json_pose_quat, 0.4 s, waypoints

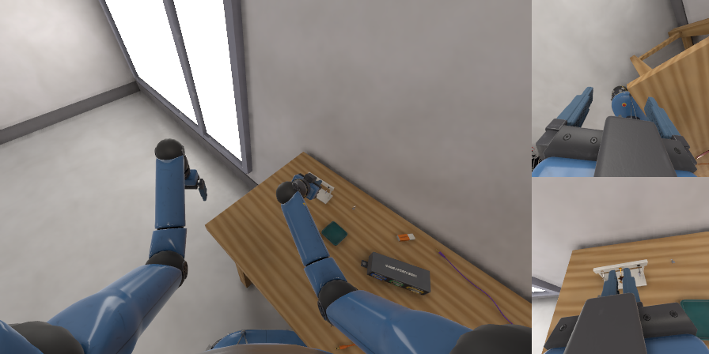R 658 -193 118, 62 -56 -54, -67 -74 0, 13. L 576 274 140, 0 0 -100, 0 -100 0, 94. Base. Camera 107 0 826, 63 0 -77, 0 -100 0
{"right": {"position": [0.658, -0.193, 0.118], "rotation": [0.172, 0.819, -0.317, 0.446], "gripper": 0.013}, "left": {"position": [0.576, 0.274, 0.140], "rotation": [0.000, -1.000, 0.000, 0.000], "gripper": 0.094}, "base": [0.000, 0.000, 0.000]}

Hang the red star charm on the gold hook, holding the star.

{"right": {"position": [0.664, -0.199, 0.102], "gripper": 0.012}}
